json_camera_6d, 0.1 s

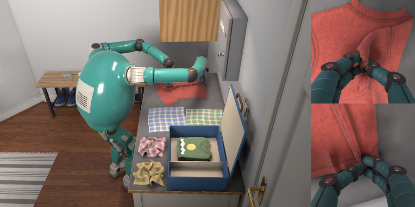R 366 -175 2160, 13 63 76, 4 -77 63, 0, tips 0 -6 146, 12 7 147, -12 5 147. L 103 -136 2109, 5 63 77, 6 -78 63, 0, tips 0 6 146, 12 -6 148, -12 -5 147. Base. Camera 1187, -4 -80 -59
{"right": {"position": [0.366, -0.175, 2.160], "rotation": [-0.991, 0.055, 0.124, 0.036, -0.773, 0.633], "gripper": 0.000, "thumb": [0.000, -0.006, 0.146], "index": [0.012, 0.007, 0.147], "middle": [-0.012, 0.005, 0.147]}, "left": {"position": [0.103, -0.136, 2.109], "rotation": [-0.997, -0.011, 0.075, 0.055, -0.776, 0.628], "gripper": 0.000, "thumb": [0.000, 0.006, 0.146], "index": [0.012, -0.006, 0.148], "middle": [-0.012, -0.005, 0.147]}, "base": [0.000, 0.000, 0.000]}

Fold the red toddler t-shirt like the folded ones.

{"right": {"position": [0.366, -0.172, 2.158], "rotation": [-0.991, 0.053, 0.122, 0.035, -0.777, 0.628], "gripper": 0.000, "thumb": [0.000, 0.027, 0.123], "index": [0.012, -0.021, 0.131], "middle": [-0.012, -0.022, 0.131]}, "left": {"position": [0.103, -0.131, 2.108], "rotation": [-0.997, -0.010, 0.076, 0.056, -0.775, 0.629], "gripper": 0.000, "thumb": [0.000, -0.019, 0.132], "index": [0.012, 0.013, 0.137], "middle": [-0.012, 0.014, 0.138]}, "base": [0.000, 0.000, 0.000]}
